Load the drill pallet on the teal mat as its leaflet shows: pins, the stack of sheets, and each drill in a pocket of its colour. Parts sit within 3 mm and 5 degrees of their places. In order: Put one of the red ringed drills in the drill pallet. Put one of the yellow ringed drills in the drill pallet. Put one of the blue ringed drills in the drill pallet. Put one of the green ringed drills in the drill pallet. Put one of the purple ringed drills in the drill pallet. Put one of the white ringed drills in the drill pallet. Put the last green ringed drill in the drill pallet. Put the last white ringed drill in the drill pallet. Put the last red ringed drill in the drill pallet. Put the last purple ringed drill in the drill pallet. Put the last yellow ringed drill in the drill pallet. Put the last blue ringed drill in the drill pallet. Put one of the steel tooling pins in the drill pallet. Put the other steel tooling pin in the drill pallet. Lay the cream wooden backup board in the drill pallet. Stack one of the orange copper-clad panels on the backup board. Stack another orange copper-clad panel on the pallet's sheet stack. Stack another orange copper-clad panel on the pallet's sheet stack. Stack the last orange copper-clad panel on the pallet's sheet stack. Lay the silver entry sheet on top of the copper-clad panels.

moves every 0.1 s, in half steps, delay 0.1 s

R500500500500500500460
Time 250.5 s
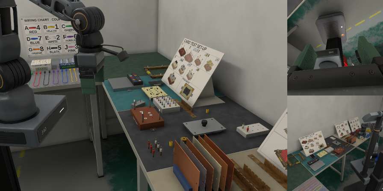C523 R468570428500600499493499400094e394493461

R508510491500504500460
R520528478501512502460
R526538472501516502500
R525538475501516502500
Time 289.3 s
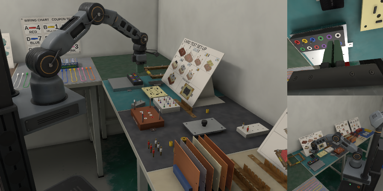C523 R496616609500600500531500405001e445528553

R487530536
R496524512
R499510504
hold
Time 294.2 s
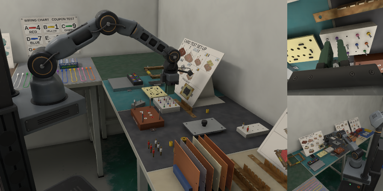C523 R538625542500600500531500405013e466533523

hold
R500500500
R500502500
R500512500
R500520500
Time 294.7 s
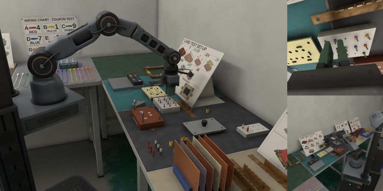C523 R538626542500600500531500405013e467534523

R502524499
R502520499
hold
R500504500
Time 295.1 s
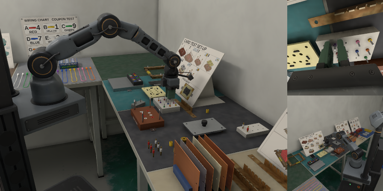C523 R538630542500600500531500405013e468536523

R500500500500500500486
hold
hold
hold
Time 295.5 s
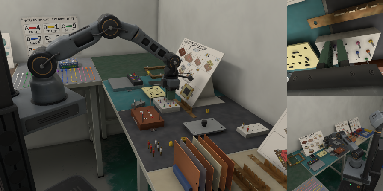C523 R538630542500600500531500405004e468536523

hold
hold
hold
R500482500
R500456500
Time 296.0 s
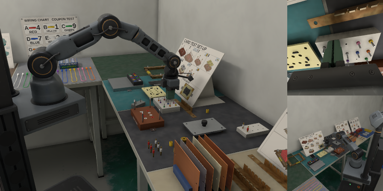C523 R538630542500600500531500405001e468536523

R493432511
R480428528
R464444555
R451474578
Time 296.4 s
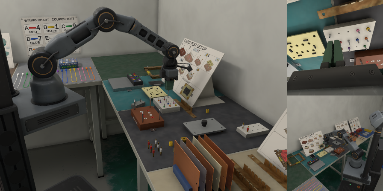C523 R536617546501600500531500405001e464529523

R442496591
R439502595
R438498597500498500500
R439500595
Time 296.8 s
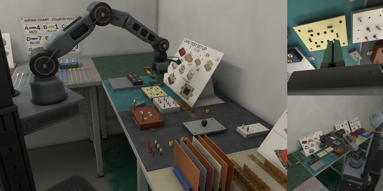C523 R522615567501600500531499405001e456524533

R440500597
R439500595
R439500595
R439500595
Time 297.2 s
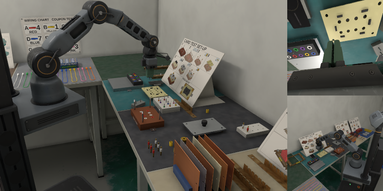C523 R509615587501600499532499405001e450524542

R441502594
R442504591
R454516571
R472528541
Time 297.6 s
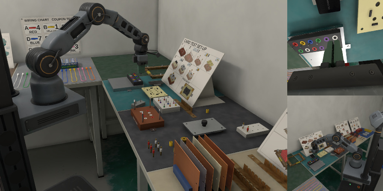C523 R498617605501600499532499405001e445527551

R489528517
hold
hold
hold
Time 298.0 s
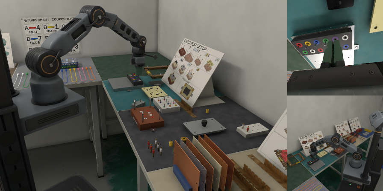C523 R496620607501600500532500405001e445529553

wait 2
R500502500
R500506500
R500510500
R500512500
